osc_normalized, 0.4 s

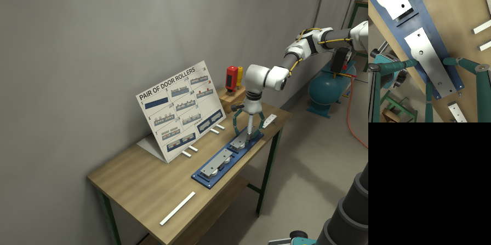R 428 -220 41, 1 -1 -100, 4 -100 2, 64, tips 0 -38 199, 35 20 200, -33 17 199. Base. Camera 490 732 801, 18 -78 -60, -98 -21 -1

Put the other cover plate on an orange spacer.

[0.004, 0.000, 0.050, 0.000, 0.000, 0.000, 0.27, 0.000, 0.000, 0.000, 0.000, 0.000, 0.000, 0.003, 0.007, -0.001, 0.000, 0.000, 0.000]
